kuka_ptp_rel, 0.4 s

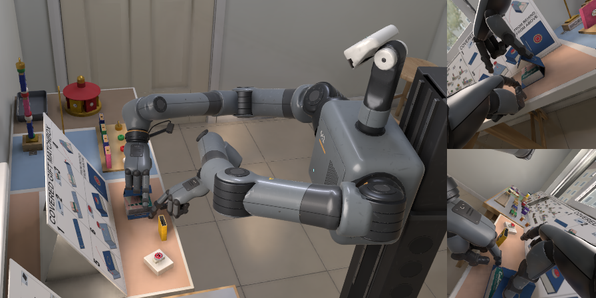R joints 41 52 -29 97 104 -74 -51, 570 -130 829, 1 22 -98, 3 97 22, 71, tips 17 -13 121, 29 105 124, 6 44 75, -13 40 67. L joints 91 5 -91 79 -133 98 -58, 484 -133 744, 21 10 -97, -88 -42 -24, 0, tips 35 -77 95, 30 -110 120, 6 -40 65, -13 -38 59. Torso joints 515. Base. Camera 531 977 1781, -12 -80 -58, -99 9 8

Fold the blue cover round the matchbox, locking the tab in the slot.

R: PTP_REL {A1 1.09, A2 -0.90, A3 -2.56, A4 1.43, A5 -3.21, A6 0.72, A7 2.90}
R: GRIP(70.8)
L: SET_index({index_x 0.0, index_y 0.3, index_z 1.0})
